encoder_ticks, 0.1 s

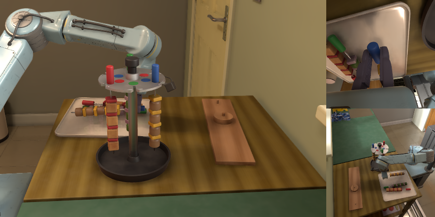R joints -70 52 -82 93 17 105 137, 510 216 73, -8 -1 -100, -14 -99 2, 14. Torso joints 510. Base. Camera 471 -729 510, 11 90 -42, 99 -11 2
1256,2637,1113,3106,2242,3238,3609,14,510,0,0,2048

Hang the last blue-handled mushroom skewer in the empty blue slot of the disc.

1175,2624,1007,3142,2259,3173,3645,0,510,0,0,2048
